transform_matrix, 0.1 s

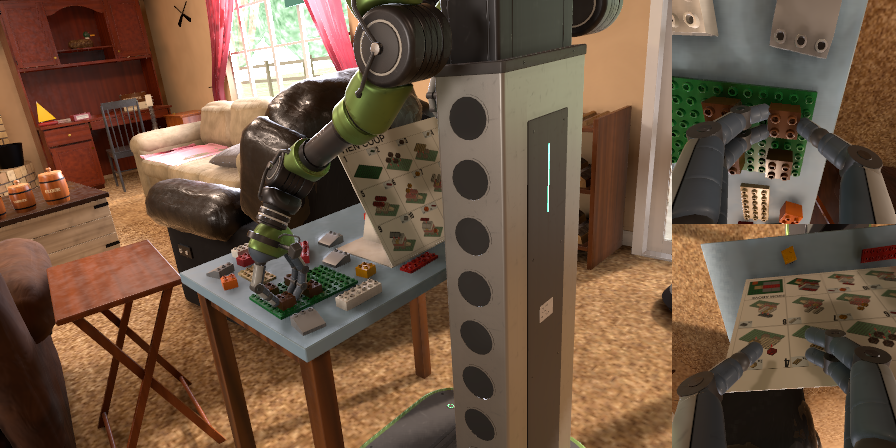R 217 -281 291, 0 0 -100, 0 100 0, 43, tips 0 -31 145, 12 29 147, -12 29 147. L 202 289 30, 0 -5 -100, 6 100 -5, 25, tips 0 21 144, 12 -21 146, -12 -21 146. Base. Camera -550 734 462, 74 -59 -33, -65 -75 -13
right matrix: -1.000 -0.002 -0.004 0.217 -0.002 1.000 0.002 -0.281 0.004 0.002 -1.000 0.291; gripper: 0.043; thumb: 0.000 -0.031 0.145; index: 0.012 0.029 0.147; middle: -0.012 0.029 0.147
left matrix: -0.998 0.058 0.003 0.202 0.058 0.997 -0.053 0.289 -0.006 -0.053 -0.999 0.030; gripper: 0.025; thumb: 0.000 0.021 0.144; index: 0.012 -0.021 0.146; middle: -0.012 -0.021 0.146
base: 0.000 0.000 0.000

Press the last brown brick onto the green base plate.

right matrix: -1.000 -0.002 -0.005 0.217 -0.002 1.000 0.001 -0.281 0.005 0.001 -1.000 0.291; index: 0.012 0.030 0.147; middle: -0.012 0.030 0.147
left matrix: -0.998 0.058 0.001 0.199 0.058 0.997 -0.055 0.288 -0.004 -0.055 -0.998 0.020; gripper: 0.010; thumb: 0.000 -0.007 0.131; index: 0.012 0.004 0.135; middle: -0.012 0.004 0.135
